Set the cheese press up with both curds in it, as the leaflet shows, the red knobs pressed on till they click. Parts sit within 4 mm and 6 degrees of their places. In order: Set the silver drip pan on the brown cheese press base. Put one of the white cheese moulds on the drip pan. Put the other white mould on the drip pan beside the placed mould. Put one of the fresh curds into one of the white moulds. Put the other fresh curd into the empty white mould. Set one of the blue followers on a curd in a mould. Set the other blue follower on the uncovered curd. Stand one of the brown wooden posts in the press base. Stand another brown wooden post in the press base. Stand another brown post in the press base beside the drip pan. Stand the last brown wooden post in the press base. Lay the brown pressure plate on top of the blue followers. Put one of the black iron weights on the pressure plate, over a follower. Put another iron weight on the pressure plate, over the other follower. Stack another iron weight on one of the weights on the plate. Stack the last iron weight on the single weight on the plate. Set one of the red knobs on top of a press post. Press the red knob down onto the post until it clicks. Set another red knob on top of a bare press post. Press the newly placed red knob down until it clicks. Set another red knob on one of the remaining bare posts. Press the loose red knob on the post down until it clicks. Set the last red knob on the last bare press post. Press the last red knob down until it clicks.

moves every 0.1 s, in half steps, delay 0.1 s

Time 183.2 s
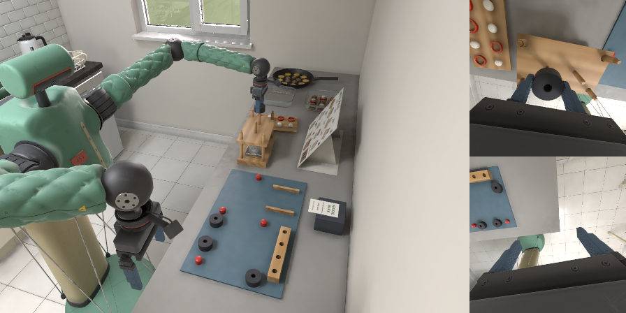C537 R448650352500600500479500402110e322591330 L524702611500600500467500406055e415644676

L498510499e514494490
L498518499e514494490
L498526499
L498534499
L496546499
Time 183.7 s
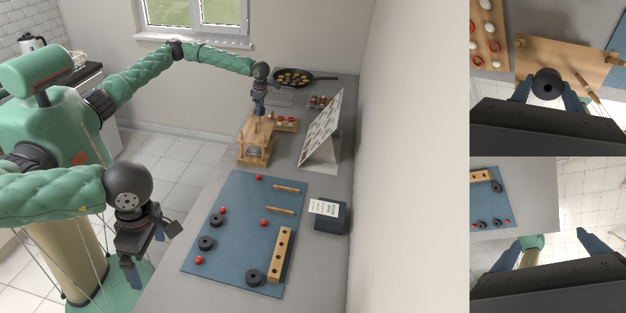C537 R448650352500600500479500402110e322591330 L525707611500600500467500406055e415645675

L496554499
L496550499
L498540499
L498520499
L496508499
